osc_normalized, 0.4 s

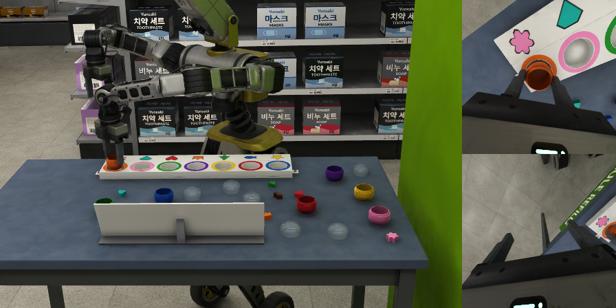R 331 -331 173, 0 0 -100, 4 100 0, 110. L 482 -67 56, 0 0 -100, 0 100 0, 52. Base. Camera 1517 1392 779, -68 -63 -38, -67 74 -2

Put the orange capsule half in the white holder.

[0.000, 0.000, 0.000, 0.000, 0.000, 0.000, -1.00, 0.004, -0.001, -0.085, 0.001, 0.003, 0.000, 0.11, 0.000, 0.000, 0.000]
